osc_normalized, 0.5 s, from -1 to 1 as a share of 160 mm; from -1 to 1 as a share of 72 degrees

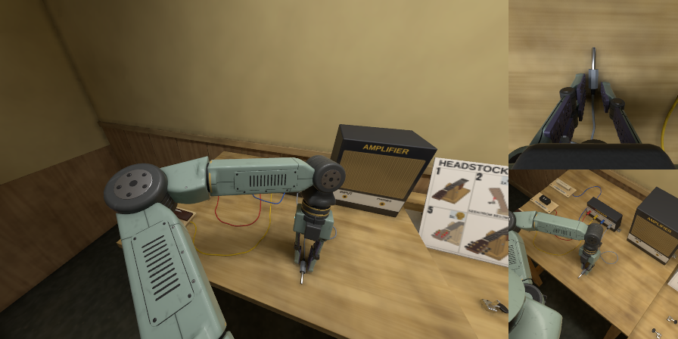R 520 -110 22, -20 5 -98, 25 97 0, 23. Base. Camera 245 6 464, 85 6 -52, 7 -100 0

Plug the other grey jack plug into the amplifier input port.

[0.003, -0.001, -0.002, 0.000, 0.000, 0.007, 1.00, 0.000, 0.000, 0.000]
